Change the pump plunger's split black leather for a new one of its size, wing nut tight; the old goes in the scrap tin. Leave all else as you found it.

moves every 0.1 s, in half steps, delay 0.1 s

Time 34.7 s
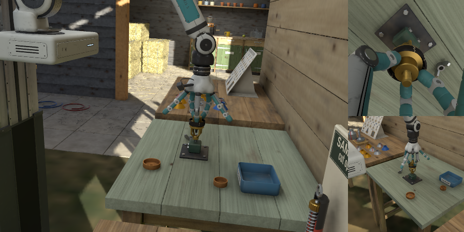C517 R526584528500600500520500598032t500476647i612464630m514519647r486520647l388464630e466439523

Rt500501500m499499499r503496500
Rt500502499m499498499r501500500
Rt500505497i500500499m497495497r502498498l500500499
Rt500509496i497501503m495493497r503496497l503501503
Rt500507497i494502505m496494497l506502505
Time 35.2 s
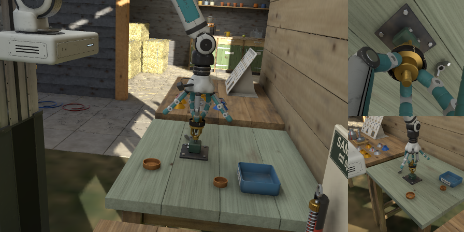C517 R526584528500600500520500598028t500478647i610464632m513518647r487518646l390464632e466439523

R496494497i494502505l506502505
R496486497i494502504m496494497l506502504
R497468499i494502504l506502504
R499448498i494502504l506502504
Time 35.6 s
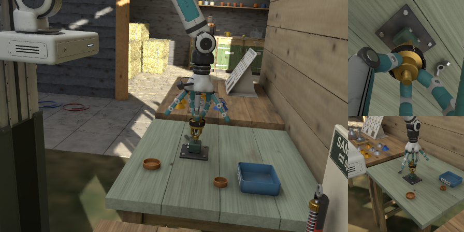C517 R526582528500600500520500598028t500478647i603467638m513518647r487517646l397467638e465438523

R499432498t500508496i493502504m495493496r504495497l507502504
R501426497500496500500i493502504l507502504
R514430491500492500500t500509496i494502504m495492496r504494497l506502503
R532444483500488500500i494502503l506502503
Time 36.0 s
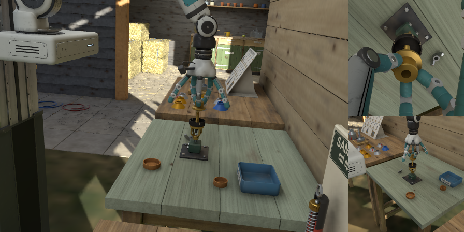C517 R527567527500600500517500599027t500479646i595469643m513518647r487517646l406469643e458430522

R561468470500486500500l505502503
R584490459500486500500
R588516457500486500500
R579536461500486500500
